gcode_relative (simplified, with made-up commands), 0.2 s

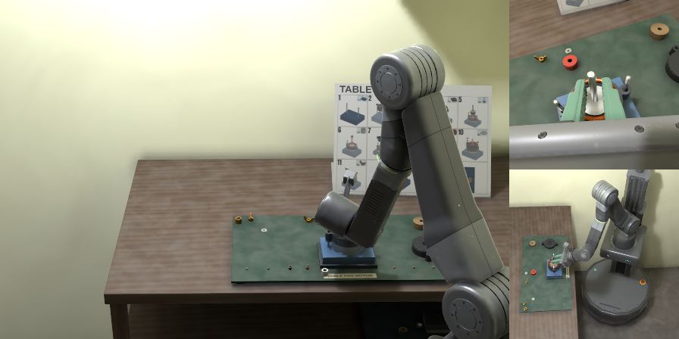R 400 -347 964, 7 -83 -56, -100 -9 0, 18. Camera 20 1298 1965, 31 -83 -46, -94 -35 0

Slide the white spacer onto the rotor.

G91 G1 X0.2 Y0.0 Z8.9
